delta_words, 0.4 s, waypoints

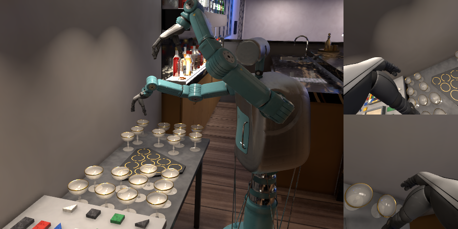R -203 550 1747, 0 100 0, -75 0 66, 96, tips 15 -12 123, 21 106 124, 4 106 125. L -13 149 1289, 0 100 0, 100 0 6, 96, tips 15 12 123, 21 -106 124, 4 -106 125. Base. Camera 783, 0 31 95, 100 -1 0

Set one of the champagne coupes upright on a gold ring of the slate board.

R down 1 tipaway 0i500500500 L left 1 away 1 B608517376
